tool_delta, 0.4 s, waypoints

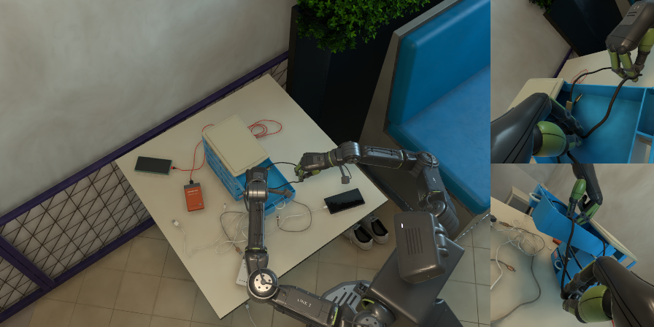R 176 1698 930, -35 94 0, -94 -35 0, 0, tips 14 40 125, 25 50 125, 6 52 126, -10 40 60, -21 40 54. L 16 1628 857, -6 99 11, -8 11 -99, 0, tips 14 -40 126, 24 -50 125, 6 -51 127, -10 -43 56, -22 -42 51. Base. Camera 1812, -2 86 50, 100 2 0

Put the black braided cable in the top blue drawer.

R499504487499500500500t502515495i498494498m500494497r500500497l500501498 L500500500499501500505t501509499i500486501m501487499r500502506l501502504 B500500500
